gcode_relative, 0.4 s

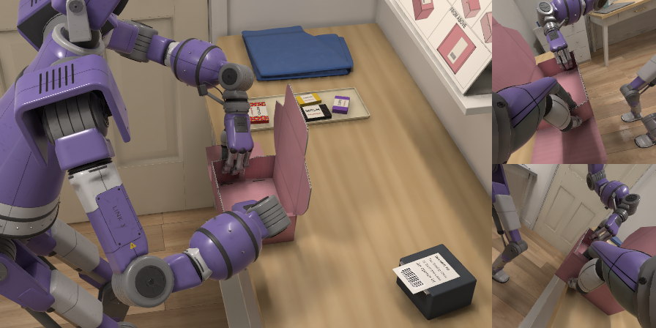R 383 -118 777, -2 16 -99, -11 98 16, 3, tips 15 42 123, 20 60 124, 5 60 123, -13 58 120. L 387 118 796, -25 0 -97, -17 99 4, 2, tips 16 -36 124, 20 -53 125, 3 -53 124, -12 -51 122. Base. Camera 143 -1427 2023, 15 78 -61, 98 -18 0

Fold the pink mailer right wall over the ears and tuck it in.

T1 G91 G1 X0.0 Y0.0 Z0.0 A0.0 B0.0 C0.0 S0.0
T2 G91 G1 X4.4 Y0.2 Z38.3 A-0.3 B-0.9 C-0.5 S23.1
T2 M100 (thumb) -1.1 8.3 0.0
T2 M100 (index) 1.1 -11.7 0.0
T2 M100 (middle) 0.0 -11.6 1.0
T2 M100 (ring) 0.2 -13.5 -0.4
